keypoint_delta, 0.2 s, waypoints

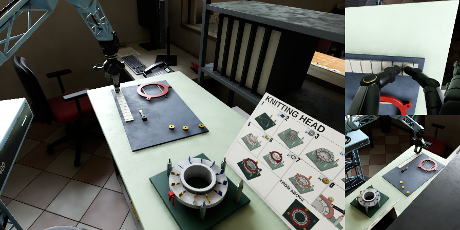R -330 591 1130, 1 100 -1, -38 2 93, 8, tips 0 -17 175, 30 124 157, 0 14 178, -30 125 157. Base. Camera 632, 0 57 82, 100 0 0

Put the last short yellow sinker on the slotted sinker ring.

R500500500498499505503499493t500506500i500500500m500495500r500499500 B500500501
